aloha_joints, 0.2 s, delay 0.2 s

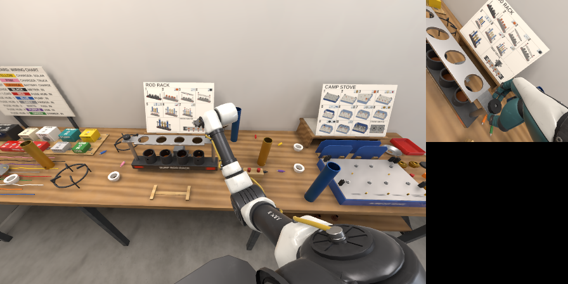R joints 35 12 88 6 -87 6, 593 -324 250, 0 -2 -100, 99 -15 0, 35, tips 15 22 124, 24 71 126, 6 72 126, -10 40 62, -21 39 57. Torso joints 454. Base. Head -28 42. Camera 66 -43 763, 66 -35 -67, -47 -88 0
[0.612, 0.202, 1.543, 0.097, -1.510, 0.111, 0.36, 0.015, 0.022, 0.124, 0.024, 0.071, 0.126, 0.006, 0.072, 0.126, -0.010, 0.040, 0.062, -0.021, 0.039, 0.057, 0.454, 0.000, 0.000, 0.000, -0.487, 0.733]

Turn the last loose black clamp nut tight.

[0.752, 0.379, 1.335, 0.764, -1.619, -0.699, 0.36, 0.015, 0.021, 0.124, 0.024, 0.071, 0.126, 0.006, 0.072, 0.125, -0.010, 0.039, 0.064, -0.022, 0.039, 0.060, 0.454, 0.000, 0.000, 0.000, -0.486, 0.733]
